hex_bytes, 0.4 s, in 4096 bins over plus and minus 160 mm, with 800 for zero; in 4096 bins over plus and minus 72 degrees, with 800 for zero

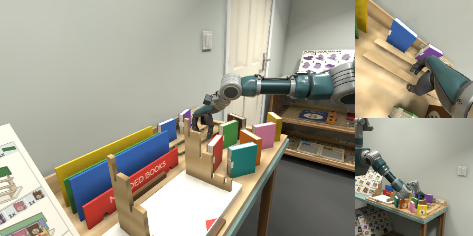R 85 326 712, 0 100 0, -71 0 71, 36, tips 15 21 125, 24 72 126, 6 72 126, -10 40 66, -21 39 59. Base. Camera 373, -2 34 94, 100 5 0

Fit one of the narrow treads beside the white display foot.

805801873800800800EC28008567F48017A27F58007A47F9800800800800800800800800800
